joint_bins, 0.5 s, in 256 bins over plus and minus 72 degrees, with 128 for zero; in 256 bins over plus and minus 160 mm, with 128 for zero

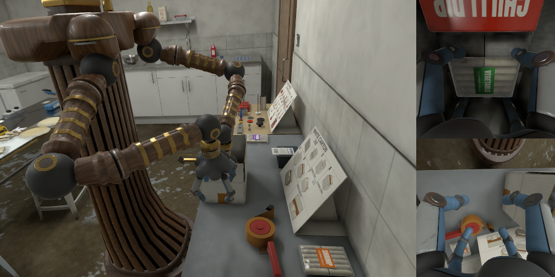R joints 85 70 -101 128 78 -84 -2, 483 -326 961, 0 26 -97, 70 69 18, 104, tips 0 -62 179, 62 0 179, 0 62 179, -62 0 179. L joints 11 75 -119 101 68 -65 -35, 484 -90 786, -1 -1 -100, 70 72 -1, 154, tips 0 87 180, 79 8 179, -6 -87 181, -85 -7 179. Torso joints 411. Base. Camera 629 -1102 1544, -18 88 -43, 98 17 -7

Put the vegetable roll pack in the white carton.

128 128 128 128 128 128 128 136 128 128 128 128 128 128 128 128 128 128 128 128 128 128 128 128 128 128 128 252 128 137 127 143 123 127 133 106 124 114 134 127 128 128 128 128
